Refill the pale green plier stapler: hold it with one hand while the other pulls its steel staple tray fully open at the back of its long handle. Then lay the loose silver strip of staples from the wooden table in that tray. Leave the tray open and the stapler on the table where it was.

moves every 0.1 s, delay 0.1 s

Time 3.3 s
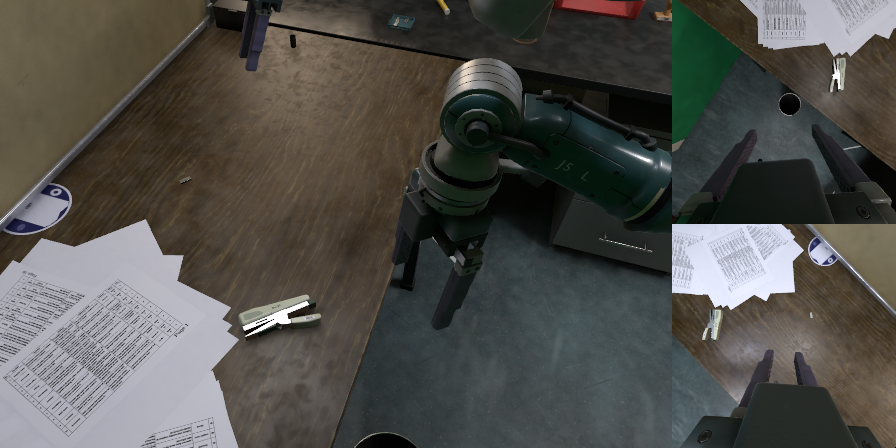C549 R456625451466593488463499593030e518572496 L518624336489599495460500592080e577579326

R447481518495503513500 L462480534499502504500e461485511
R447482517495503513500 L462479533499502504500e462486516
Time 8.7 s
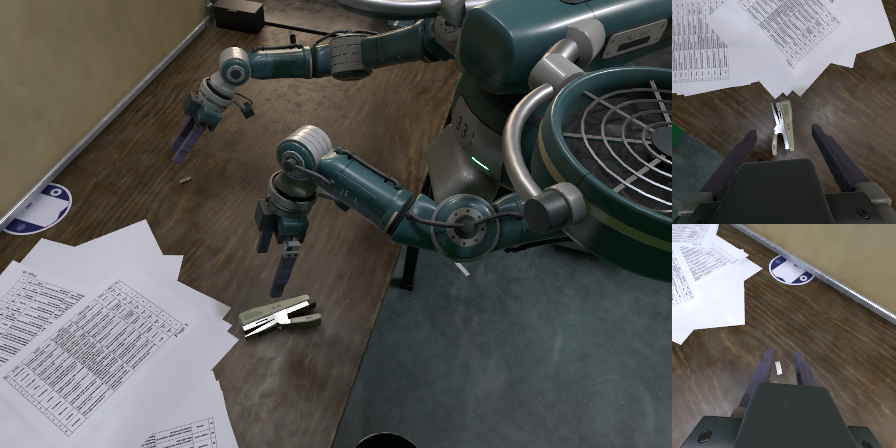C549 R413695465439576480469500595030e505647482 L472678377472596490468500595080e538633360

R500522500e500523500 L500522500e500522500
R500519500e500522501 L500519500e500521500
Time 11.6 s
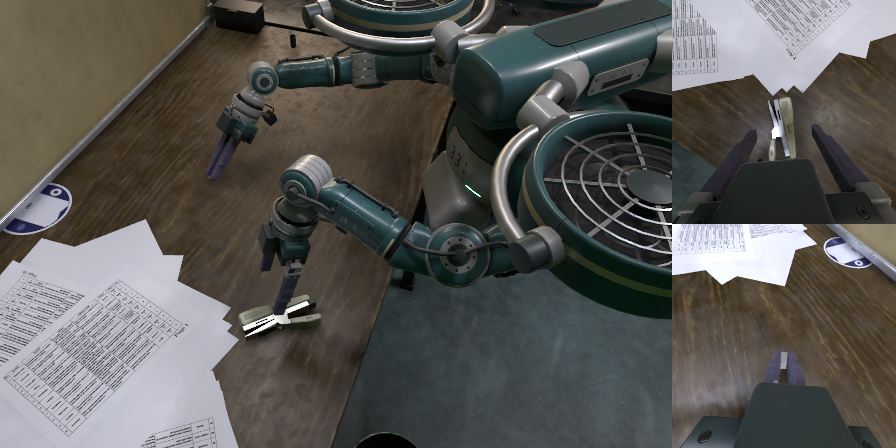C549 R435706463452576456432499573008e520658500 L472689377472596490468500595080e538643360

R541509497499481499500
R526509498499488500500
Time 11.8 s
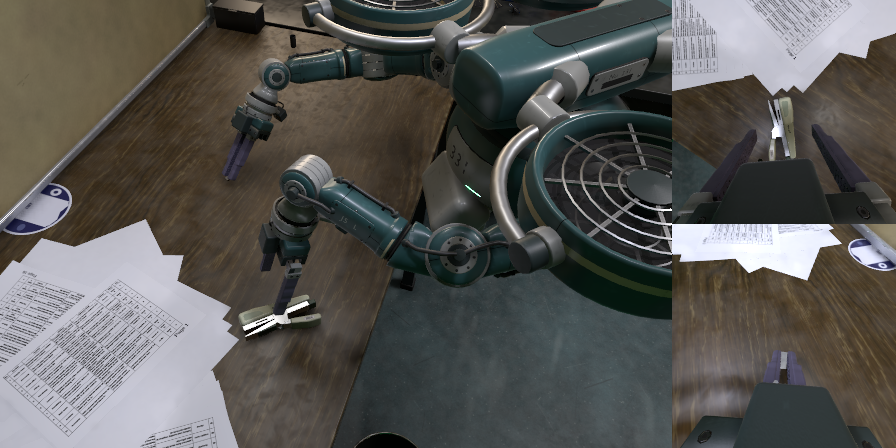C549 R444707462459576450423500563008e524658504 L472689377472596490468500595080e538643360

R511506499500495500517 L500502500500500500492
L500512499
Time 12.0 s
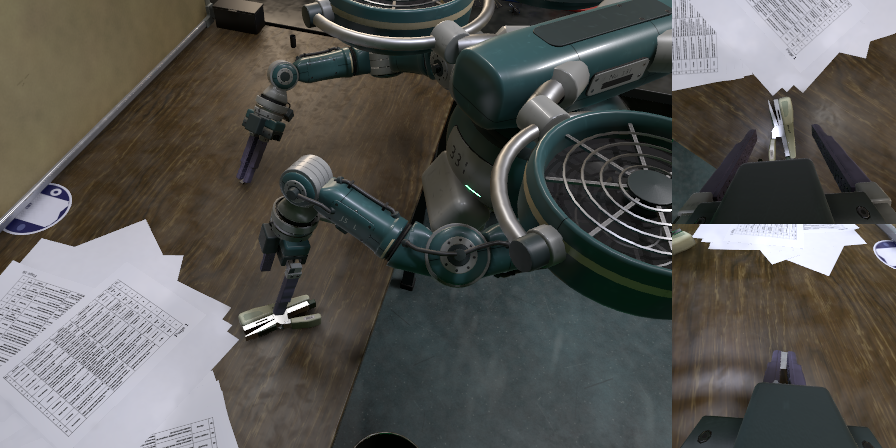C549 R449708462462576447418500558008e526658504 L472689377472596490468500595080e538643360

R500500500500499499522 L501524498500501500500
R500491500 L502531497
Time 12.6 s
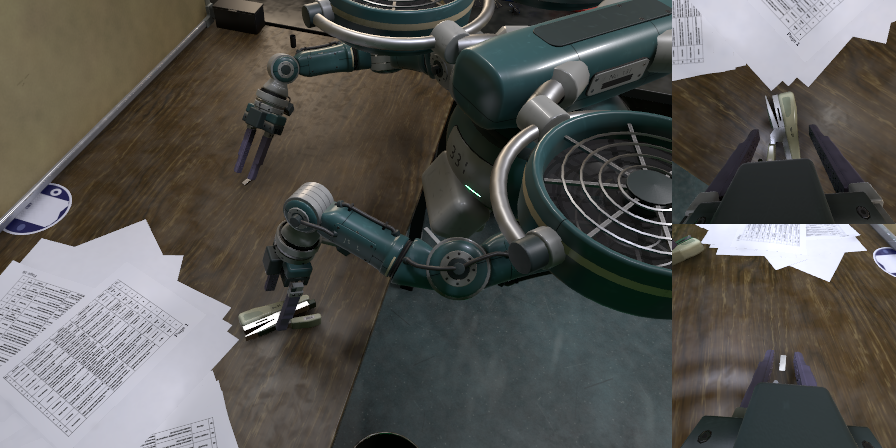C549 R449703462463577447418500557030e525655506 L473701376472596491468500595072e540650359

R500500500
hold
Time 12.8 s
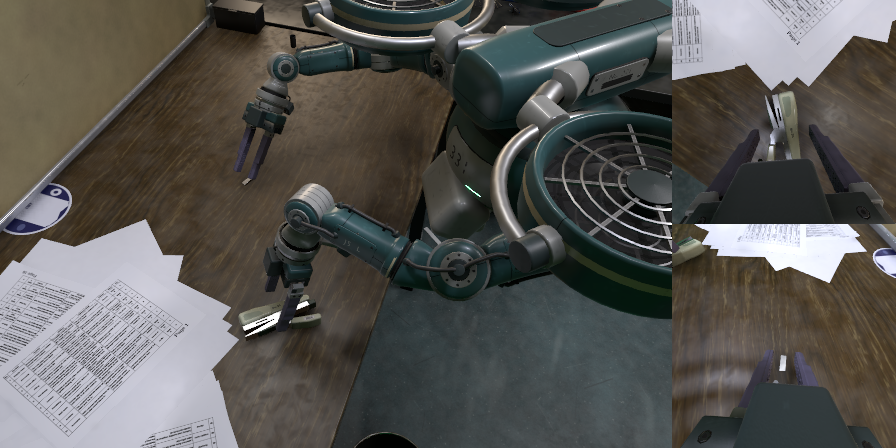C549 R449703462463576447418500557030e525655506 L473701376472596491468500595072e540650359

hold
hold
L500512500500500500490
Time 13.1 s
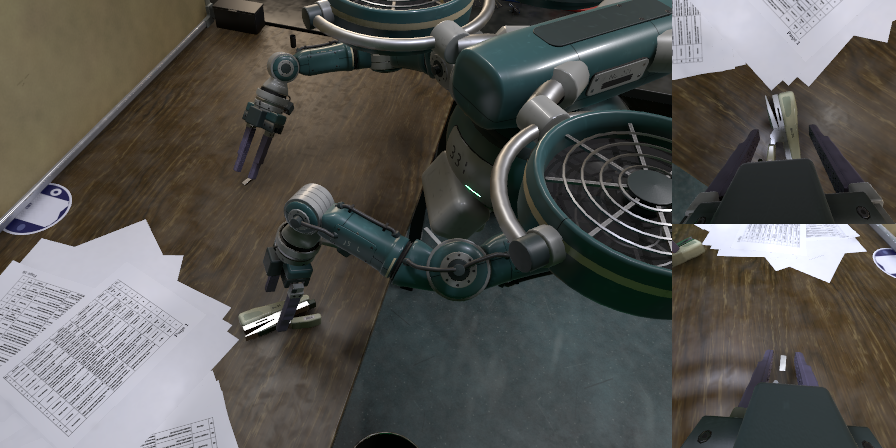C549 R449703462463576447418500557030e525655506 L473701376472596491468500595072e540650359

L500523500
L500522501
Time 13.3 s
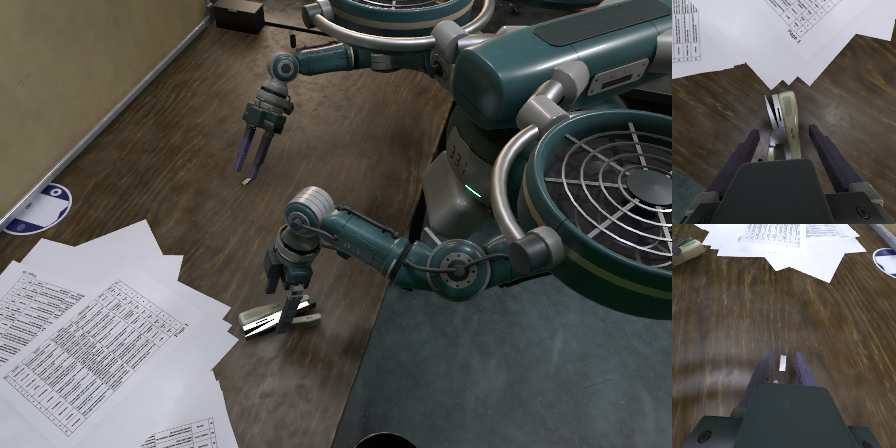C549 R449703462463576447418500557030e525655506 L473706376472596491468500595072e541652360

L500513501
L500506500
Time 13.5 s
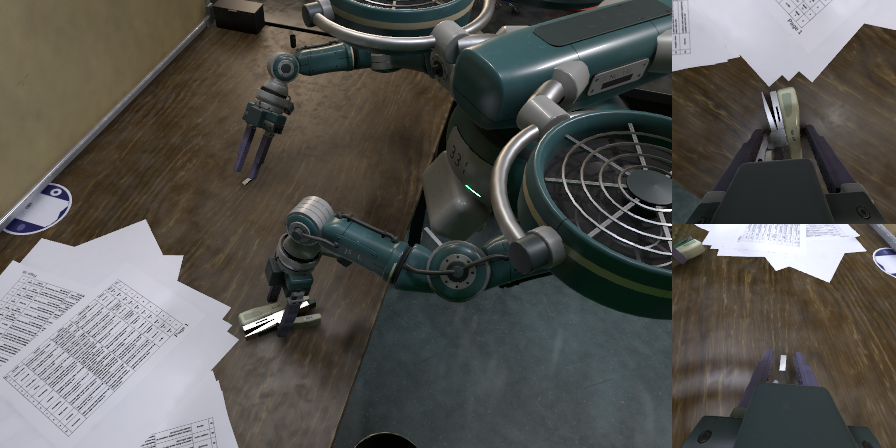C549 R449703462463576447418500557030e525655506 L473709376472596491468500595062e541653361

hold
hold
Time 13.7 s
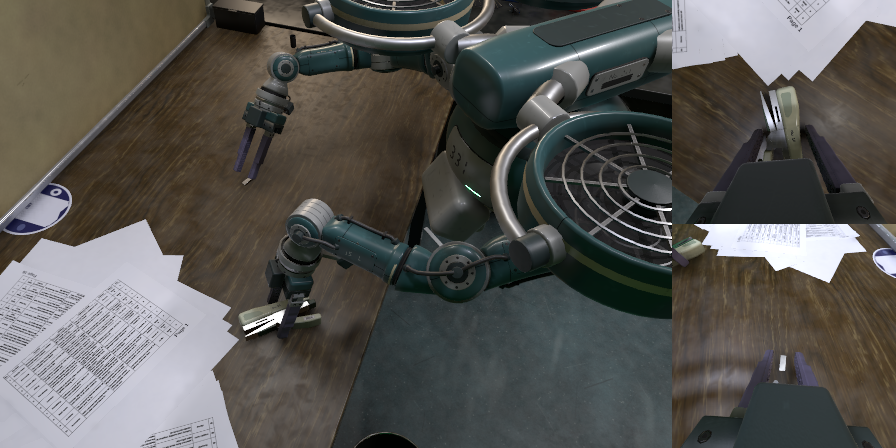C549 R449703462463576447418500557030e525655506 L473709376472596491468500595062e541653361

L500499500500500500460
L500499500500500500460
L500500500500500500460
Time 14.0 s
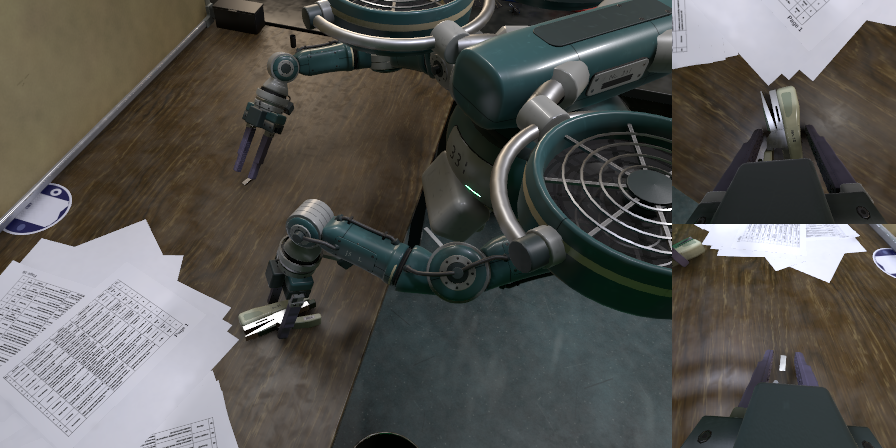C549 R449703462463576447418500557030e525655506 L473709376472596491468500595061e541653361

L500500500500500500460
L500500500500500500460
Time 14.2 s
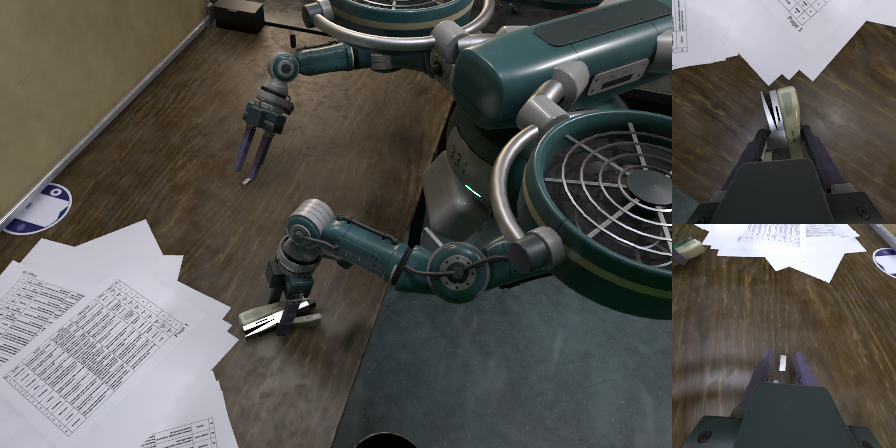C549 R449703462463576447418500557030e525655506 L473709376472596491468500595047e541653361

L500500500500500500490
L499499500501500501490
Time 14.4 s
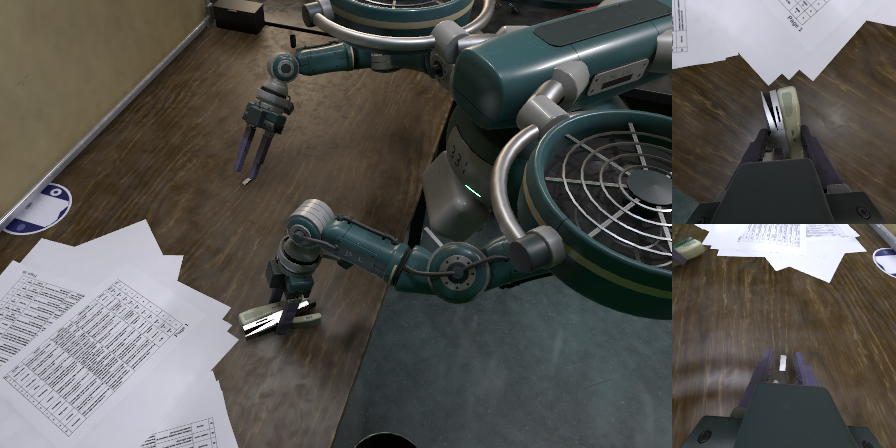C549 R449703462463576447418500557030e525655506 L473709376472596491468500595046e541653361

L499492501504499504490
L498485503508497507500
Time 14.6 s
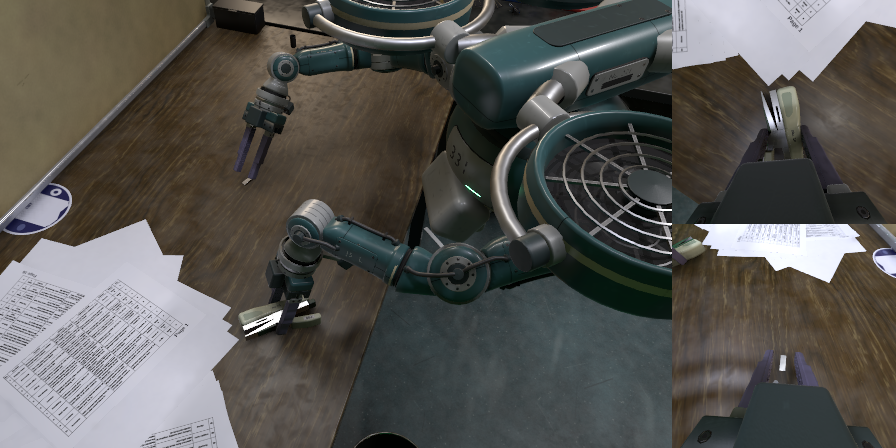C549 R449703462463576447418500557030e525655506 L473708376470595493468497595046e542654359

L498482504512496510500
L497482506514495511500
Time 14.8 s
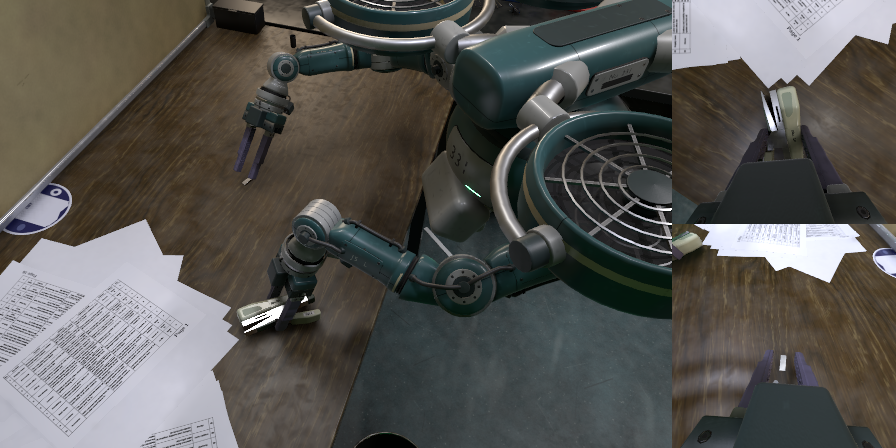C549 R449703462463576447418500557030e525655506 L472705377464593499466488593046e544656354

L496483508515495512500
L495485511514495512500
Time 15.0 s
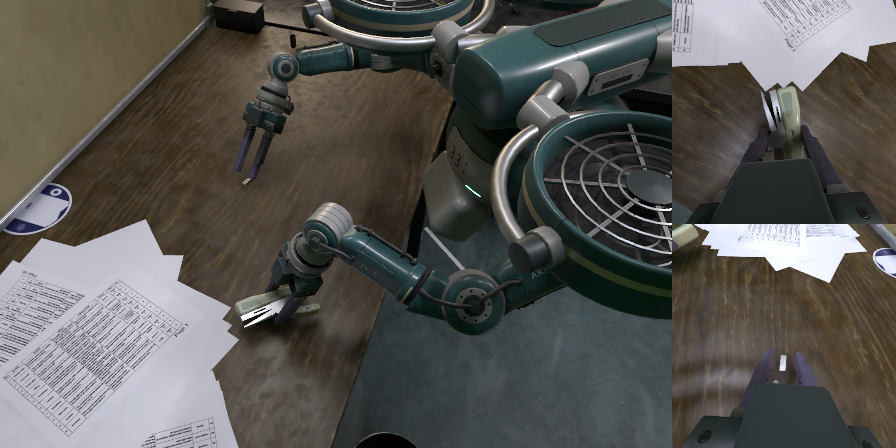C549 R449703462463576447418500557030e525655506 L472701378456590507464475590046e547660350

L494487513514495513500
L494489513514495512500
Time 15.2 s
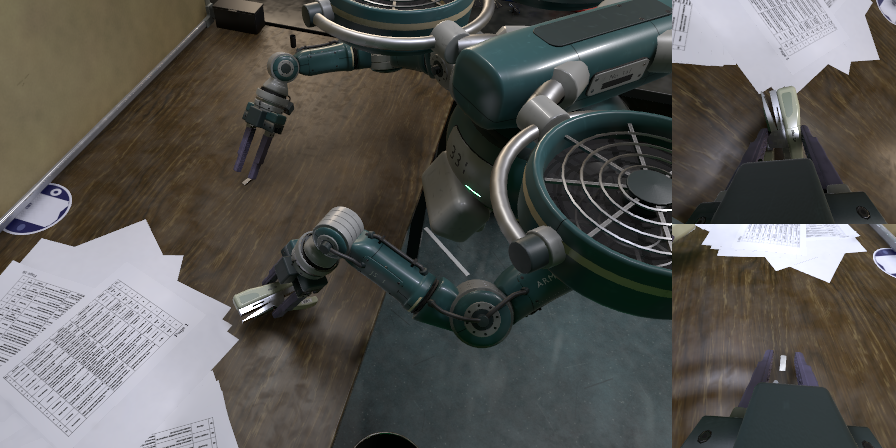C549 R449703462463576447418500557030e525655506 L471698381448584514464463586046e550663348

L495493508509497508500e509514501
Le505514511
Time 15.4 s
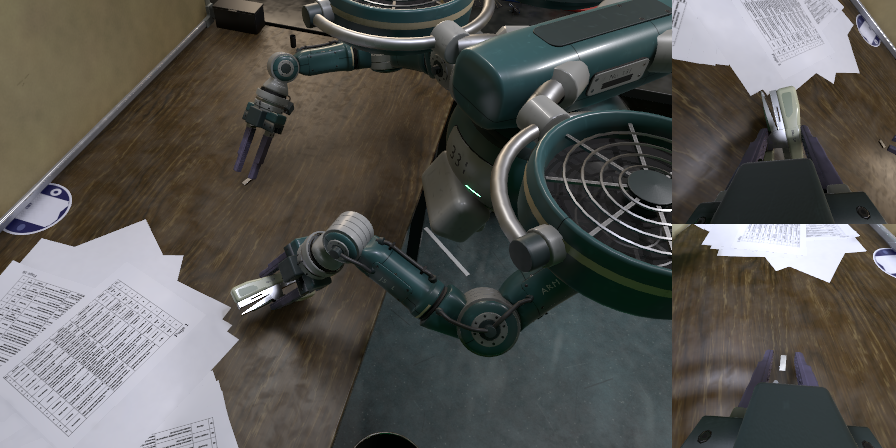C549 R449703462463576447418500557030e525656506 L470697383442579519464454582046e552666348

L499499501e503514519
Le503513522
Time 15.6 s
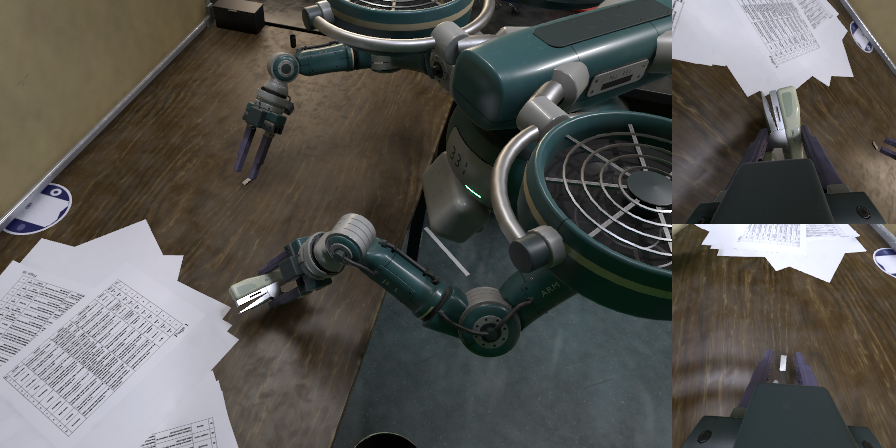C549 R449703462463576447418500557030e525656506 L469697383442579519465454581046e552669352

R500500500500500500503 L500500500500500500500e503511522
R503495494502500499500 L498498505504498504500
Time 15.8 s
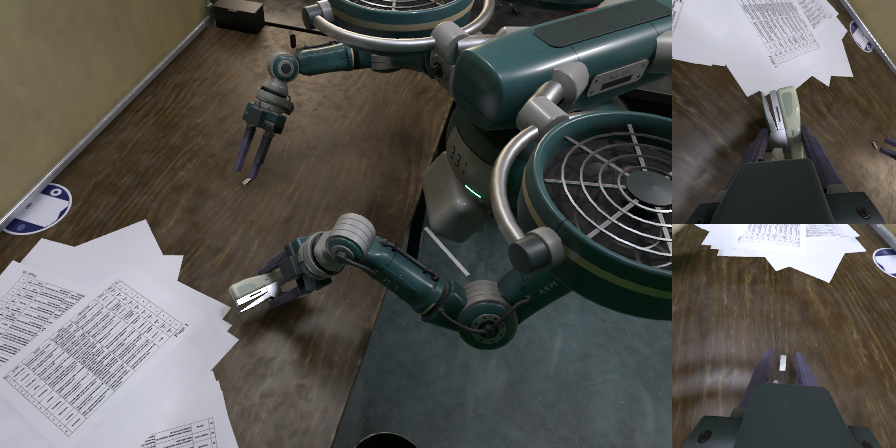C549 R449703462463577447418500557030e525656506 L469697383442579519465454581046e553671356

R508489487504500497500 L495495511510496509500
R512485482505500496500e495481505 L493493515513495512500
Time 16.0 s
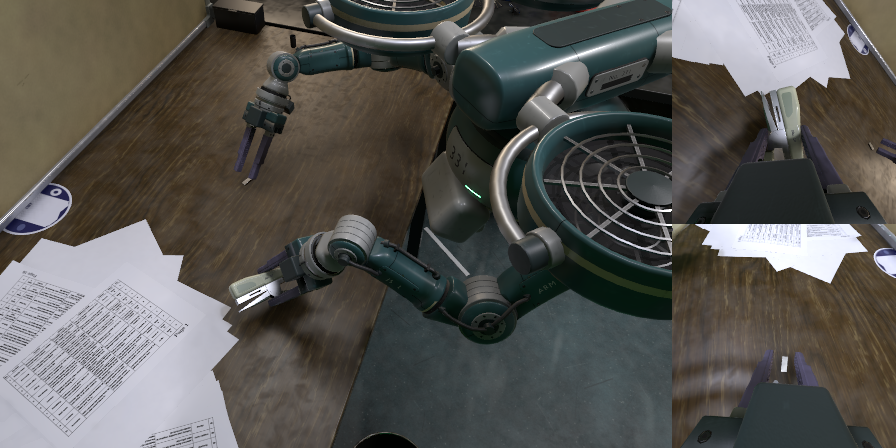C549 R450701460464579449418500557033e525654506 L468696385437574522465447577046e555674358

R513484481506500496500 L493493516515495512500
R512484481506499496500 L492493517515495512500
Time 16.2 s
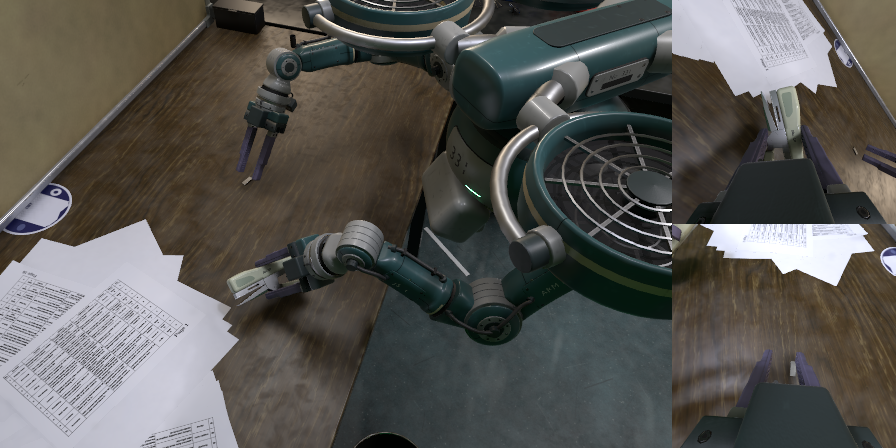C549 R453698456467582453418500557033e524649507 L467694389430566527468437570046e558677360

R512484481506499495500 L492495517515495513500
R513485481505500495500 L492495518514495513500
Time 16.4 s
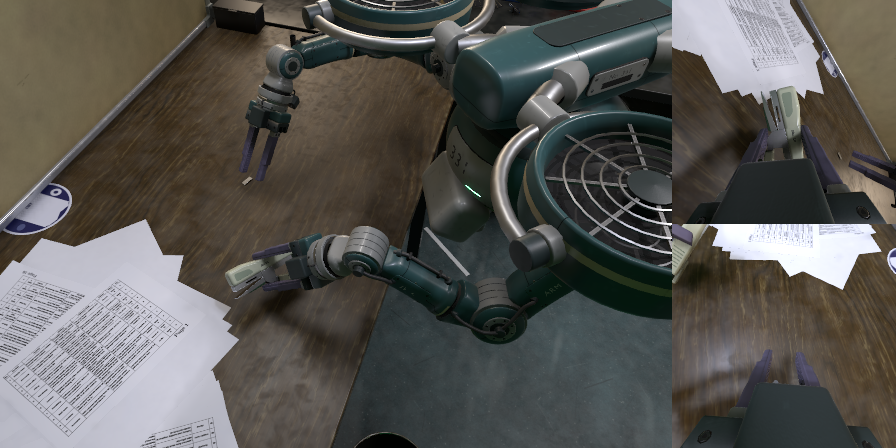C549 R456695452470585457418500557033e521647507 L465693392423556531471427562046e562680362

R513485482505500496500 L493496517514495513500
R513486481506499496500 L493497517514495512500
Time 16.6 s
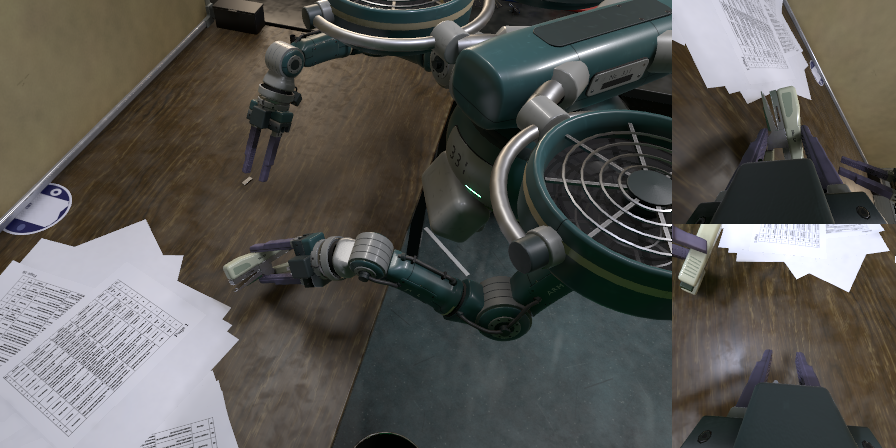C549 R458692448472587460418500557033e519646506 L464693396418546533476419554046e565682365

R512486480506499495500 L493497517515496512500
R512487479506500495500 L492497517514496512500
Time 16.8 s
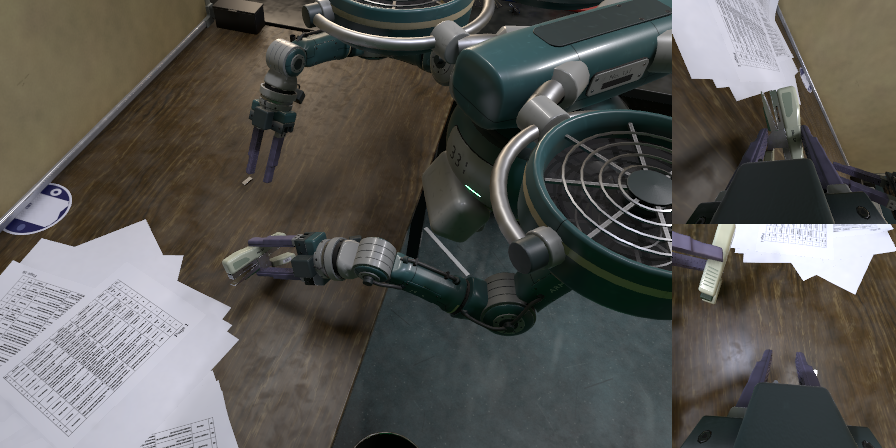C549 R461689445475590464418500557033e516648502 L462692399413535535482412544046e567684369

R512487479505500495500 L492497517515495513500
R512489478506499496500 L493498518515495513500
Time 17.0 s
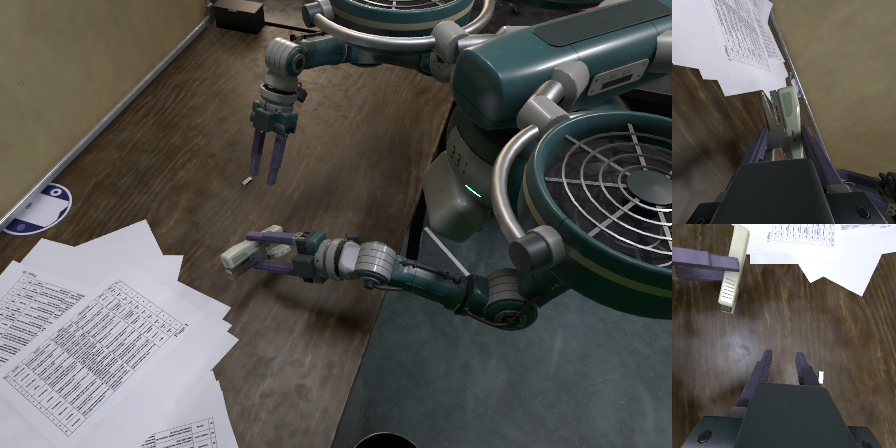C549 R463686440478592468418500557033e512650498 L460692403409524535489407534046e569685372

R512490478506499496500 L493498518515495513500
R512494477506500496500 L492498517514495512500
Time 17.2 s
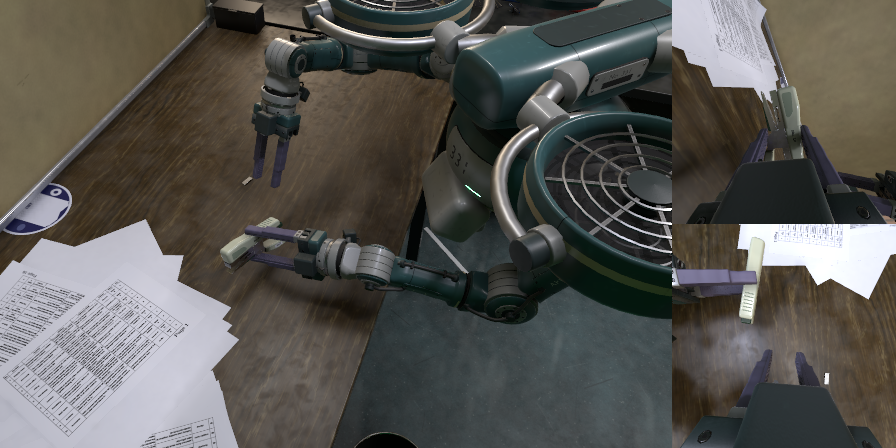C549 R466684436480594472417500556033e508651493 L459692407406512533496403524046e569685374

R511498476505500496500 L492497516514495512500
R508507478505499496500e487501479 L495498510510496509500
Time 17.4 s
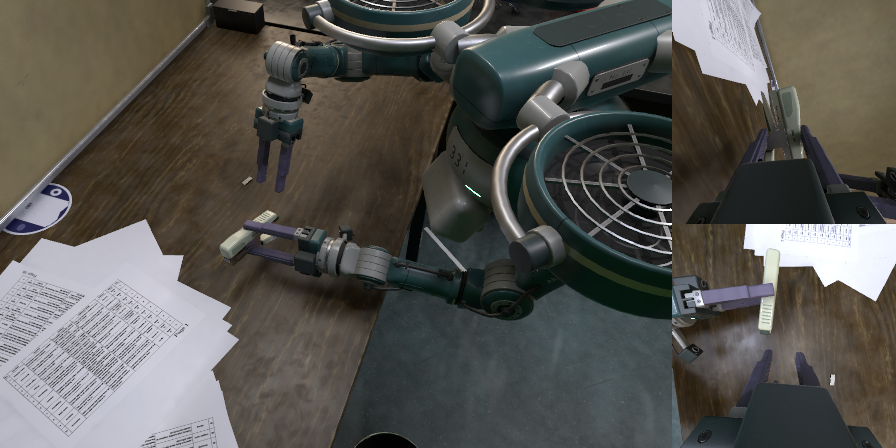C549 R468684431483595476418500557033e505652487 L457691410405500530504401514046e567683375

R504516483504499497500e492501485 L498499503
R502514490502500498500
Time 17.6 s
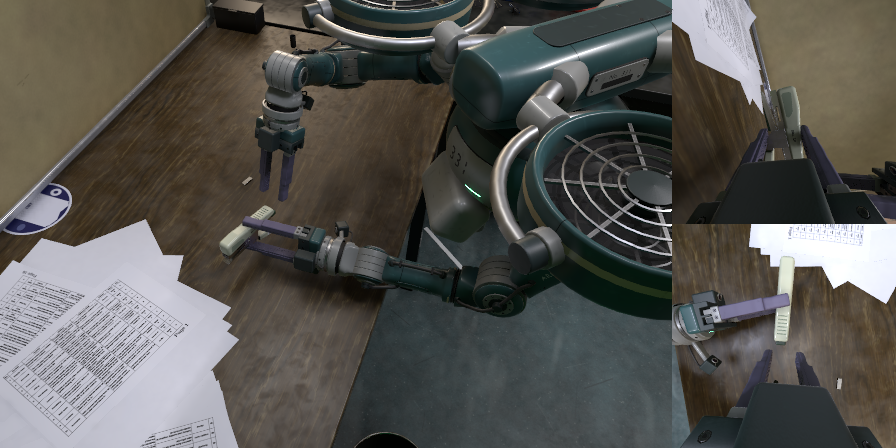C549 R469687427485597479417500556033e503652484 L457691411404496529507401510046e566683375

R501507496
hold
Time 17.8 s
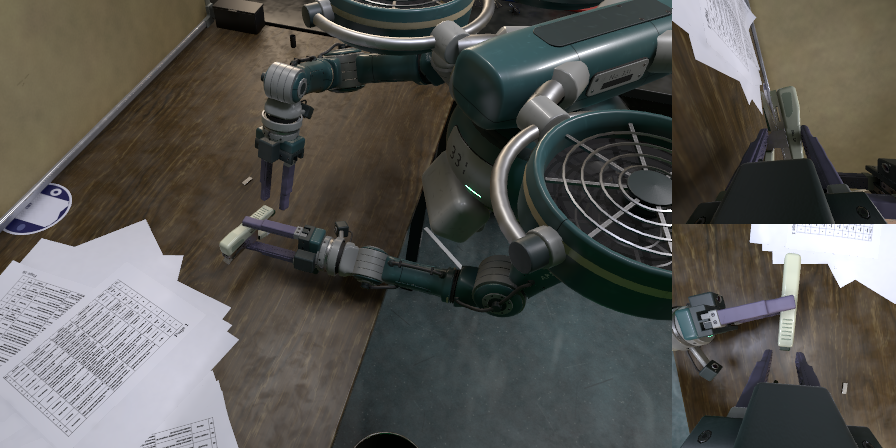C549 R470688426486597479417500556033e503653483 L457691411404496529507401511046e565682375

hold
hold
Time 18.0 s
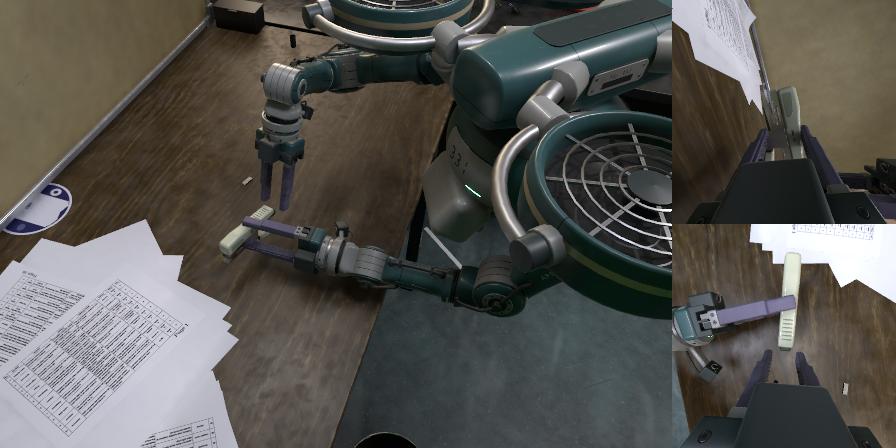C549 R470689426486597479417500556033e503653483 L457691411404496529507401511046e565682375

R498509498501500500490
R496516496501500500466
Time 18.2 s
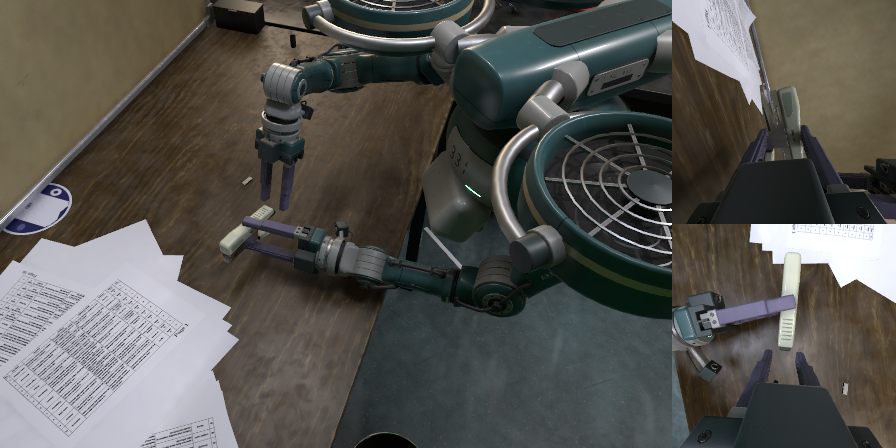C549 R469690426486597480417500556033e503653483 L457691411404496529507401511046e565682375

R497513497
R498505499
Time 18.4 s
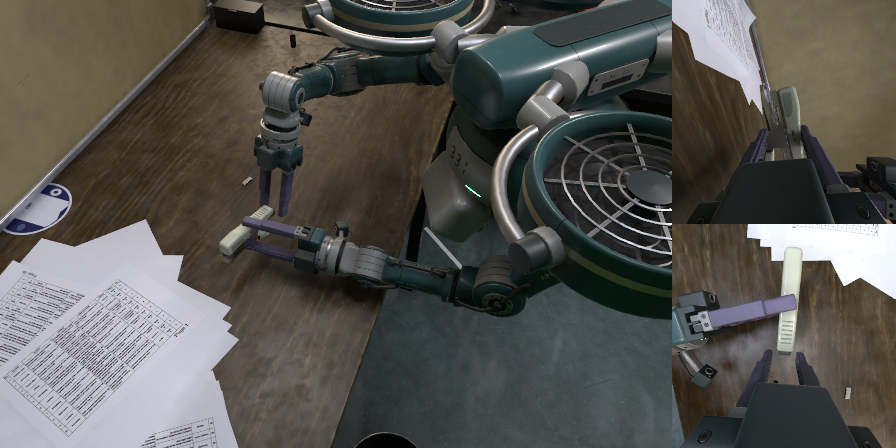C549 R469693425486597480417500556030e503654482 L457691411404496529507401511046e565682375

hold
R500500500
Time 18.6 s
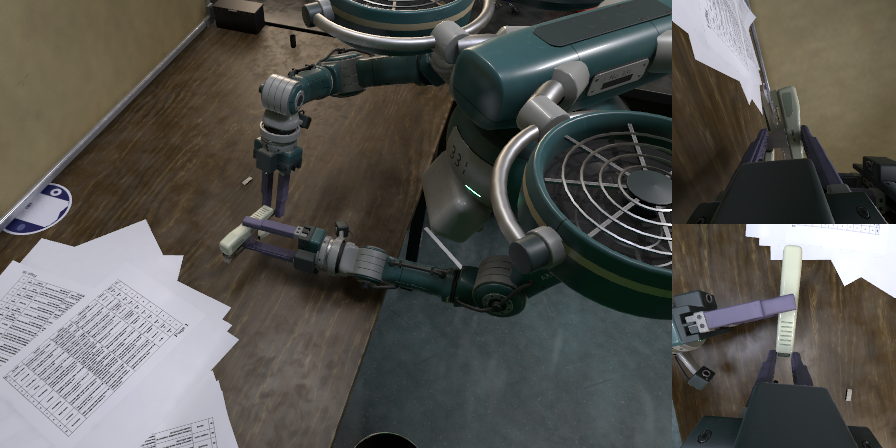C549 R468693425486597480417500556016e503655482 L457691411404496529507401511046e565682375

hold
R501500501
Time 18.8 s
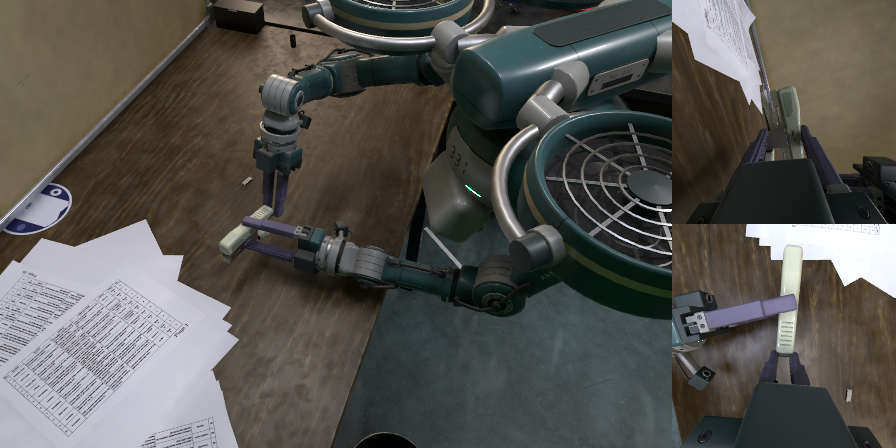C549 R468693425486597480417500556016e503655482 L457691411404496529507401511046e565682375

R503500505
R507499510
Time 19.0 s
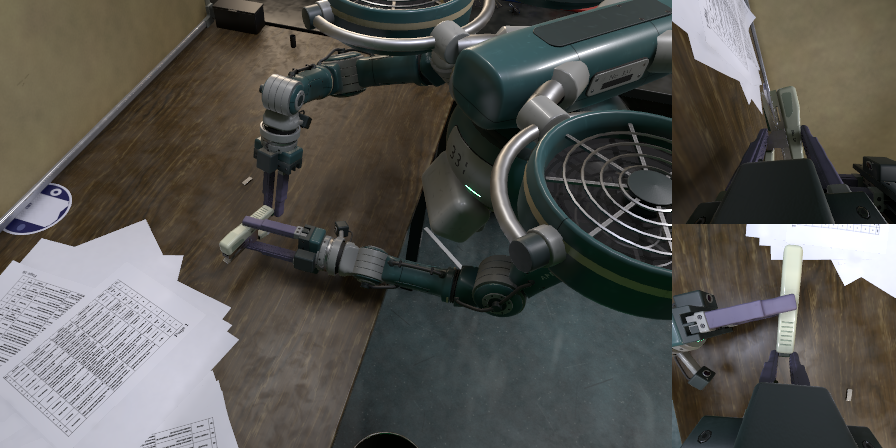C549 R469693426486597480417500556016e503654483 L457691411404496529507401511046e566682375

R511499516
R513500520
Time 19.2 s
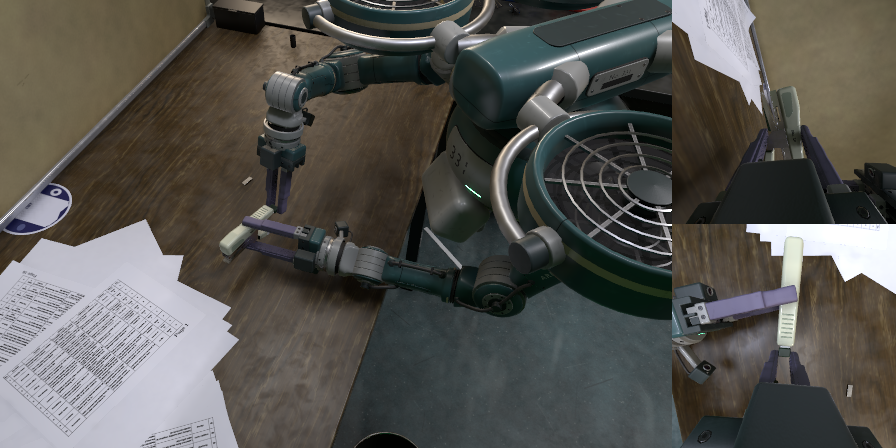C549 R471693429486597480417500556016e505654486 L457691411404496529507401511046e565682375

R514500521
R514500520
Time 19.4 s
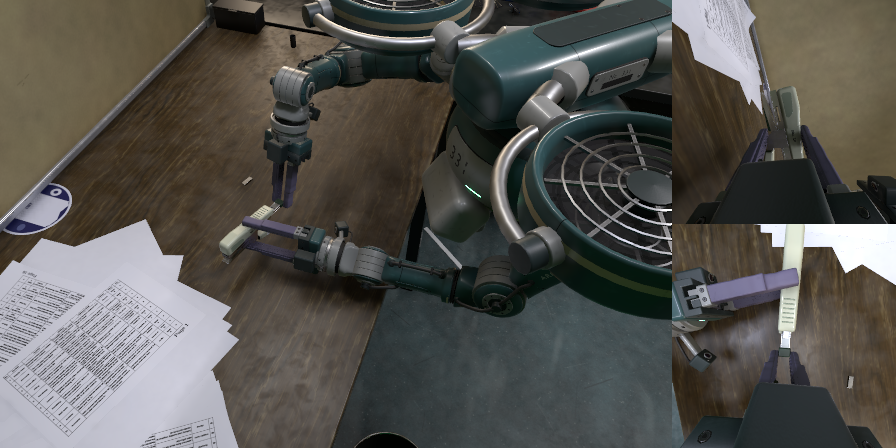C549 R474693433486597480417500556016e508652492 L457691411404496529507401511046e565682375

R511500516
R508500512
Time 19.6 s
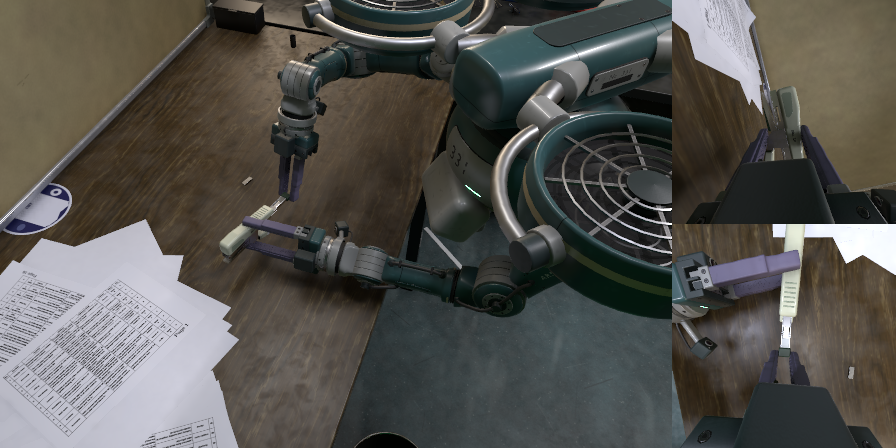C549 R476693437486597480417500556016e510650496 L457691411404496529507401510046e566682375

R506500509
R504500506
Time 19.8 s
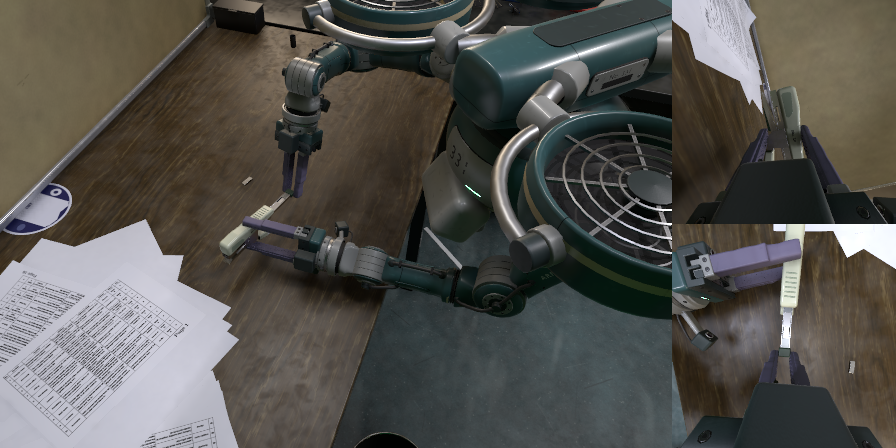C549 R478693439486597480417500556016e512649498 L457691411404496529507401510046e566682375

R502500503
hold
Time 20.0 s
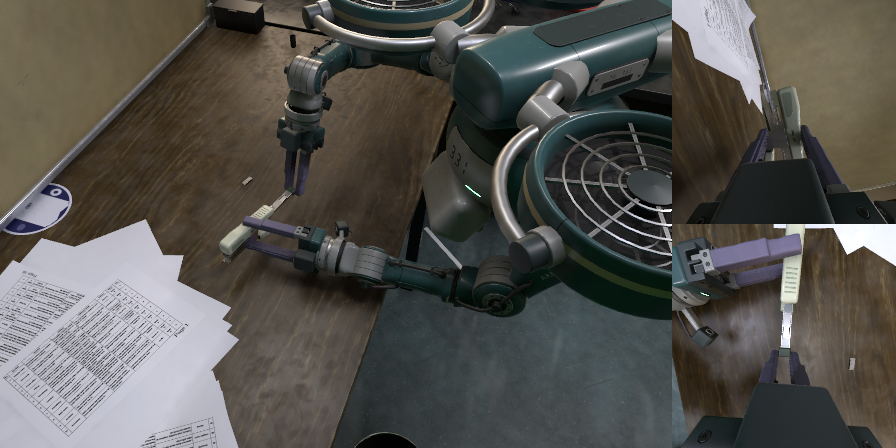C549 R478693439486597480417500556016e512648499 L457691411404496529507401510046e566682375

hold
R500500501501499499511
hold
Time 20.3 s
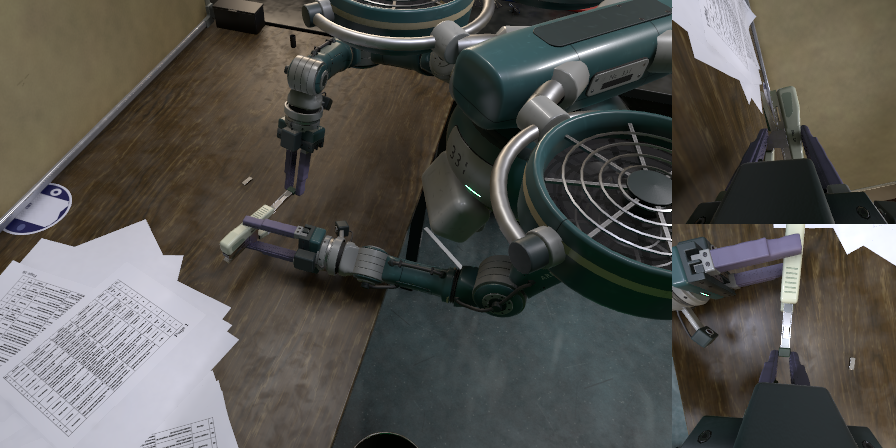C549 R478693439486597480417500556016e512648499 L457691411404496529507401510046e566682375

hold
R501501501500500500500
